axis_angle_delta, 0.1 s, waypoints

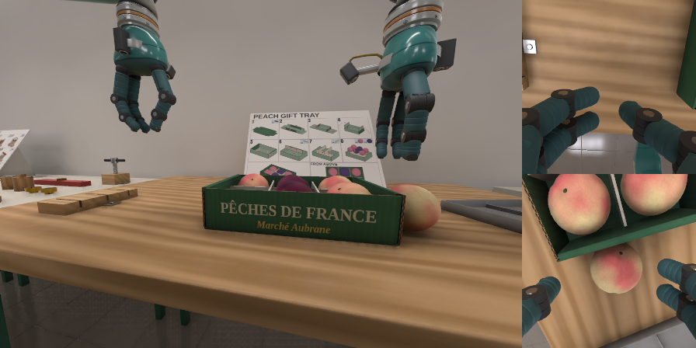R 471 -120 123, 1 0 -100, 98 -21 1, 79, tips 0 -49 146, 12 47 147, -12 48 147. L 453 293 171, 1 0 -100, 1 -100 0, 15, tips 0 17 146, 12 -16 147, -12 -15 147. Base. Camera 179 20 116, 97 21 -12, 21 -98 0

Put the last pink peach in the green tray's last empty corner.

right position: 0.2 -1.2 -1.0; rotation: -0.02 0.07 1.00 6.5; gripper: 8.0; thumb: 0.0 -0.1 0.0; index: 0.0 0.1 0.0; middle: 0.0 0.1 0.0
left position: 0.0 0.0 0.0; rotation: -0.15 0.93 0.34 0.6; gripper: 1.6; thumb: 0.0 0.0 0.0; index: 0.0 0.0 0.0; middle: 0.0 0.0 0.0
base: 0.0 0.0 0.0
